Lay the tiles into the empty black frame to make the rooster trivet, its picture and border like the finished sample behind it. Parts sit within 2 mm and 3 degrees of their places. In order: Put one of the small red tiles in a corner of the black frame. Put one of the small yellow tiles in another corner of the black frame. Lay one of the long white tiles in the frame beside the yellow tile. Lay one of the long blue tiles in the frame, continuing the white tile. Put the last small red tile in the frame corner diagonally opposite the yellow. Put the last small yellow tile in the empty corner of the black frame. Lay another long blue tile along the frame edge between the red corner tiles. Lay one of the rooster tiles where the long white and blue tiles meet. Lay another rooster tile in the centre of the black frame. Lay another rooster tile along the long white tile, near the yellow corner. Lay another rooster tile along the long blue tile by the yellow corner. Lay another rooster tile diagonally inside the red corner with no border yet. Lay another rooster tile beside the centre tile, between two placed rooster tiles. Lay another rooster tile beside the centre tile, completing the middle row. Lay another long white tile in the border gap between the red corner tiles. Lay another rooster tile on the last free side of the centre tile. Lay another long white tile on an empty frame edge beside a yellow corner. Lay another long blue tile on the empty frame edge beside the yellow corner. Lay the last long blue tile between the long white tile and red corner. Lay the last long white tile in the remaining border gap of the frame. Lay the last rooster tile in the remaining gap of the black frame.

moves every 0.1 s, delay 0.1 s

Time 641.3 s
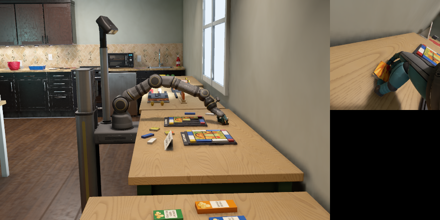C511 R588619748535593514537500407028t513511591i513568592m505536562e484555776

R500499499t500503500i500496499m500500497
R500497499
R499493499t501505499i501494499m500500497
R493486500500497501500t501506499m500500497
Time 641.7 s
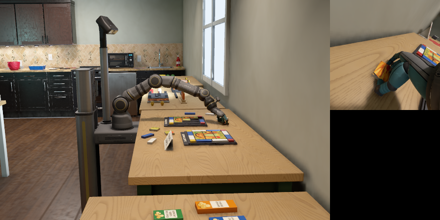C511 R588618748535593514537500407028t513511591i513568592m505537559e484555776

R486480500499492502500i501494499
R474477500498484504500m500500497
R462478499497477505500
R451481501496470506500
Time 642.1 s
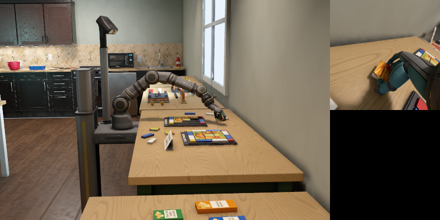C511 R582612748530594516548500412028t513512591i513568592m505537556e480549775

R443485502495465506500t500505499m500500498
R439490502494462506500
R438495502493462506500
R438498503492462505500m500501499
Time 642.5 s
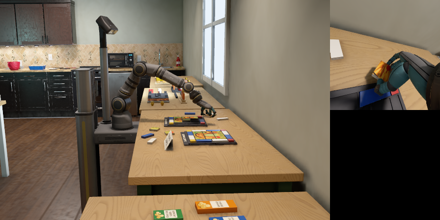C511 R561607749516597520580499439028t513511591i513567592m505537554e462535768

R439499503492462505500
R443499502493464504500
R450500502494468503500e465492500
R462504502495476501500e476495502
